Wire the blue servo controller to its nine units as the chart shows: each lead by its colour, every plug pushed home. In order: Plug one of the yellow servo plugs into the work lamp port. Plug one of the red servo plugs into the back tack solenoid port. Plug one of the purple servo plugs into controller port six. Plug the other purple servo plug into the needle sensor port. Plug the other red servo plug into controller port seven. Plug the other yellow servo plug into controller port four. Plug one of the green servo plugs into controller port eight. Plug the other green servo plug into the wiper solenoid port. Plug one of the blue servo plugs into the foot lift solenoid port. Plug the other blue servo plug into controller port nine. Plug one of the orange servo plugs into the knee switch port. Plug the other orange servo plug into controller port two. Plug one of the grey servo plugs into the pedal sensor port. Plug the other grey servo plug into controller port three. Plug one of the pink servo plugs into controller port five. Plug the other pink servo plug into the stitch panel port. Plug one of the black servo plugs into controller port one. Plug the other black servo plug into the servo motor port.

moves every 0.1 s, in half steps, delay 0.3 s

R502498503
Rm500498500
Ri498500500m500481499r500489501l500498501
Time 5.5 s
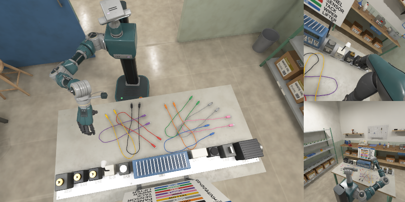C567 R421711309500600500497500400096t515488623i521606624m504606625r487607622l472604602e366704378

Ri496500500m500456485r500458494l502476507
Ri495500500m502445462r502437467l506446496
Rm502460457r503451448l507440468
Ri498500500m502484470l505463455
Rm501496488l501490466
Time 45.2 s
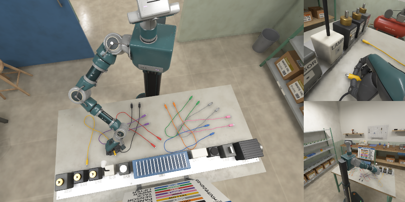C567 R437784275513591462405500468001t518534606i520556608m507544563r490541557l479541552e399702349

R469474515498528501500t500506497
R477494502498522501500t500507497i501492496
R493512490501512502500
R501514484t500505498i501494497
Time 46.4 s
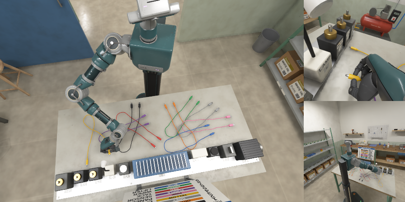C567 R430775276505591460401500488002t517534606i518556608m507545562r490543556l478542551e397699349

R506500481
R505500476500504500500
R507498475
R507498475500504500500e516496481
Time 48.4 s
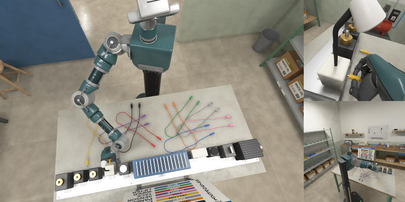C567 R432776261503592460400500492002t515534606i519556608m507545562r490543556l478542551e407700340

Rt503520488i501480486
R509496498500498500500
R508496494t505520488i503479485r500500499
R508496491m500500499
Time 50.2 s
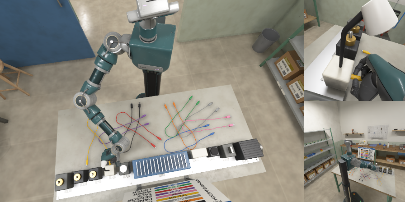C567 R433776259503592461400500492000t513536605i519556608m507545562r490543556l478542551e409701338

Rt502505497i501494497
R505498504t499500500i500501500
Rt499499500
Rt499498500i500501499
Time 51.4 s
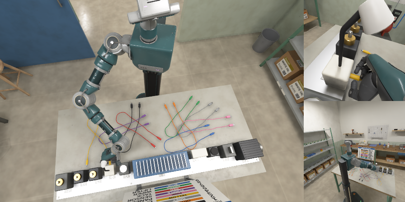C567 R433776259504592460400500491009t515530606i518564608m507544568r490540560l478541553e408701339

R484452542r500500502l500500502
R466454558t500497501i499503500r500500502
R430466547r500500502e435470550
R399482525500502500500t500498500e438466551
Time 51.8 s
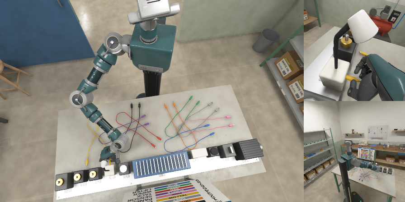C567 R432771262504592460400500491008t518531606i518564608m507544573r490540563l479539559e405698340

R383496500e451470544
R386504485497502500500e467478532
R409524475
R434544474
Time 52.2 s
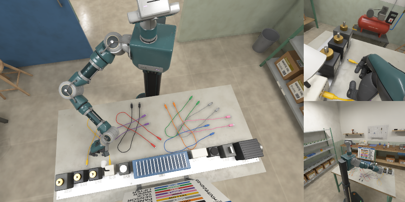C567 R416765270503592460400500492012t518528606i517566608m507544574r490540565l479539560e392692350

R462554479
R478552487
R495544496
R500530500
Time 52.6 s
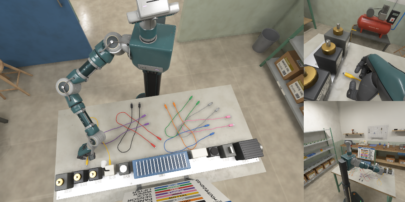C567 R398771265504591459400501493013t518528606i517567608m507544574r490540565l479539560e389691353

R504514502
hold
hold
R496504498501502502500
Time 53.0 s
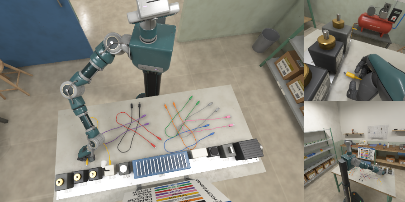C567 R396780263504591459400501493013t518528606i517567608m507544574r490540565l479539560e392695352

R491510492501504502500
R489512488
R489512488500502500500
R494514495e510504487
R500514500498502501500
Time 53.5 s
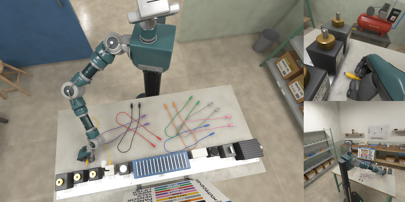C567 R395781263502591460400500494013t518528606i517567608m507544574r490540565l479539560e394696351

R503512500
R501510502
R501506502
R501504502
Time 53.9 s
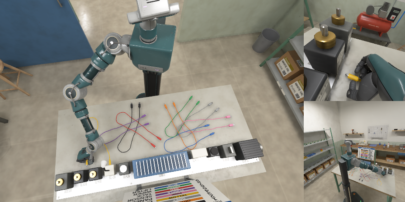C567 R393784261502591459400500495013t518528606i517567608m507544574r490540565l479539560e396697349

hold
hold
Rt499502501i500498501
Rt500505501i501495501
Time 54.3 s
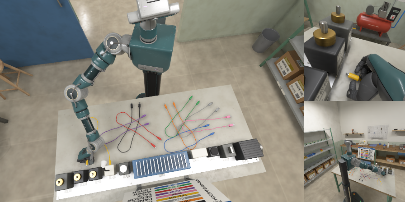C567 R393786261501591459400500496013t518528606i517566607m507544574r490540565l479539560e397698349

hold
Ri501495500
Ri500495500
R502502503t499502500i500495500
Rt499502500i500495500
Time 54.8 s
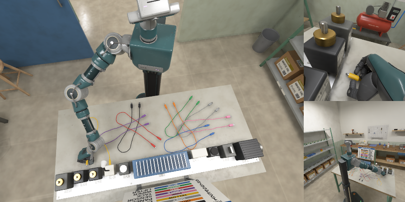C567 R393786261501591459400500496007t518531606i518562608m507544574r490540565l479539560e397698349

Rt499499499i500499499
Rt500503498i501496498m500500499r500500499l500501499
Rt501508496i502493495m500500497r500500497l501500497
Rt501510496i502491495l501500497
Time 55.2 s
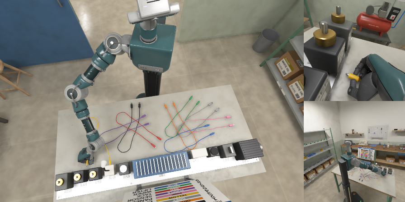C567 R393786261501591459400500496003t518533607i518558608m507544574r490540565l479539560e397698349

Rm500500497r500500497l501500497
Rt500506498i500493497m500500497r500500497l501500497
Rt500505498i500494498m500500497
Rt500506497i501493497m500500497r500500497l500500498
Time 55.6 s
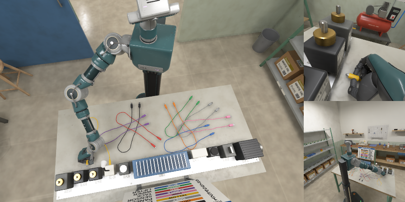C567 R393786261501591459400500496001t518534605i519557607m507544571r490540563l479539557e397699349

R501498502t501508496i502491496m500500497l500500498
R501478504t501509496i502490495m500500497r499501497
R499456508m500500497l500501498
R486434528500502500500t501506497i501493496m500500497
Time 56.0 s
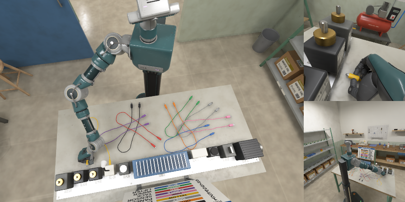C567 R393786261501591459400500496001t518534606i519557607m507544568r491540560l479539554e397698349

R475430553500506500500t500503499i500496498m500501498r500501499l500501499e446456545
R460448580500508500500t500504498i500495497r500502499l500501499e441456561
R450472597500510500500t500505498i501494497
R444490606500510500500t500506497i501493496l500501499
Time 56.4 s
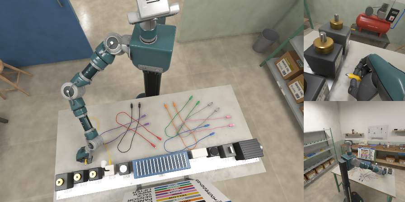C567 R392779263501591459400500496001t518534606i519556608m507544564r490541557l479540552e392695352

R446498605500510500500t501508496i502492495
R452516596500508500500t501506497i502493496r500501500
R461532581500508500500t500503499i501495498
R471544561502506499500e493498528
